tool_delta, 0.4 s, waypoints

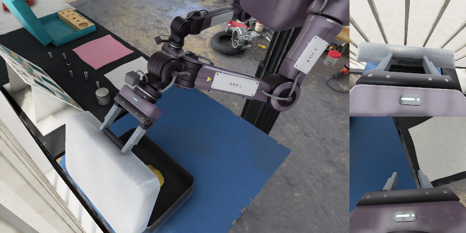R -13 699 881, -26 95 -16, -51 0 86, 56. L -130 490 354, -56 59 -58, -72 0 70, 80. Base. Camera 820, 2 75 66, 100 -3 0

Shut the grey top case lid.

R500500501 L409499456500495500487
